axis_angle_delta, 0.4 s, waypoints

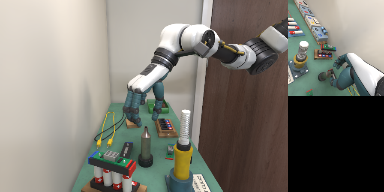R 482 -436 932, 0 0 -100, 100 -1 0, 36, tips 15 21 124, 24 72 125, 7 72 125, -10 40 66, -21 39 59. Base. Camera 707 -95 1103, -52 -81 -27, -84 54 1

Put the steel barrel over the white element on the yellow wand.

position: -0.3 -0.1 -5.2; rotation: -0.63 -0.77 0.08 0.1; gripper: 1.9; thumb: 0.0 1.1 0.1; index: 0.0 -1.1 0.1; middle: 0.0 -1.0 0.1; ring: 0.0 0.0 0.1; little: 0.0 0.0 0.1
base: 0.0 0.0 -0.1
